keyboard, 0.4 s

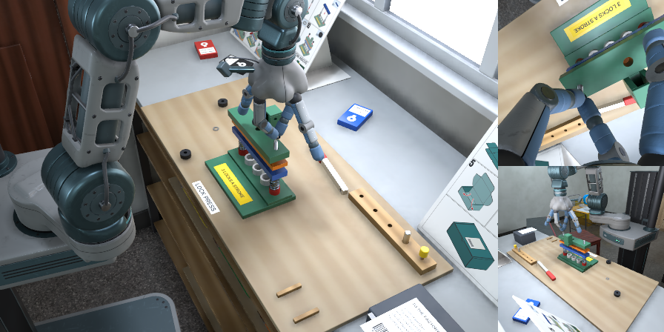R 43 627 825, -1 100 0, 74 0 67, 0, tips 0 -7 157, 97 0 156, 0 7 158, -109 0 150. Base. Camera 826, -1 66 75, 100 2 0

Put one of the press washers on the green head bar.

> f4
